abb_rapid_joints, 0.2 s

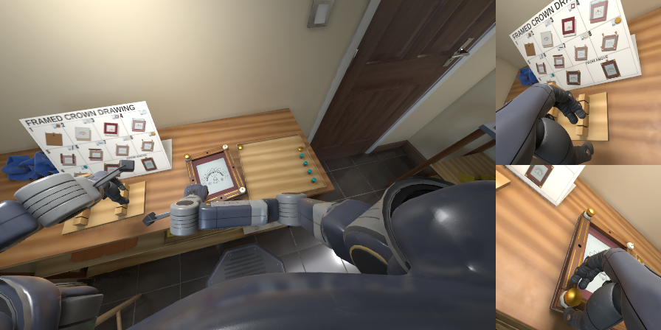R joints -19 31 -63 90 -10 -98 78, 355 124 859, 1 0 -100, 100 0 1, 34, tips 14 22 124, 24 71 125, 7 71 125, -10 40 61, -22 40 56. L joints 83 95 -102 134 47 -76 91, 373 311 1000, 0 0 -100, -87 -50 0, 35, tips 15 -22 124, 24 -71 125, 7 -72 125, -10 -40 66, -21 -39 60. Torso joints 619. Base. Head -13 57. Camera 100 -13 1467, 53 -12 -84, -22 -97 0
T_ROB_R: MoveAbsJ [-18.6,30.8,-63.1,90.4,-9.6,-97.8,78.0], vmax, fine, tool0;
T_ROB_R: g_MoveTo 33.9;
T_ROB_R: Set_thumb [14.4,21.8,123.8];
T_ROB_R: Set_index [23.9,70.6,125.1];
T_ROB_R: Set_middle [6.7,70.7,124.9];
T_ROB_R: Set_ring [-9.7,40.2,61.1];
T_ROB_R: Set_little [-21.7,39.6,55.7];
T_ROB_L: MoveAbsJ [82.6,94.8,-102.0,134.4,47.0,-75.6,90.8], vmax, fine, tool0;
T_ROB_L: g_MoveTo 34.8;
T_ROB_L: Set_thumb [14.6,-21.6,124.0];
T_ROB_L: Set_index [23.6,-71.2,124.9];
T_ROB_L: Set_middle [6.6,-71.5,125.3];
T_ROB_L: Set_ring [-9.7,-39.8,66.0];
T_ROB_L: Set_little [-21.4,-39.5,59.5];
Set_torso [619.3];
Set_base [0.0,0.0,0.0];
Set_head [-13.0,57.3];

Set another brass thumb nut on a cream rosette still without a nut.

T_ROB_R: MoveAbsJ [-18.7,31.0,-63.0,90.6,-9.5,-98.1,77.9], vmax, fine, tool0;
T_ROB_R: g_MoveTo 34.7;
T_ROB_R: Set_thumb [14.5,21.4,123.8];
T_ROB_R: Set_index [23.9,70.7,125.1];
T_ROB_R: Set_middle [6.8,70.8,124.8];
T_ROB_R: Set_ring [-9.7,40.2,64.8];
T_ROB_R: Set_little [-21.0,39.2,57.6];
T_ROB_L: Set_thumb [14.7,-21.5,124.0];
T_ROB_L: Set_middle [6.5,-72.1,125.2];
T_ROB_L: Set_little [-21.1,-39.5,59.0];
Set_head [-12.9,57.2];
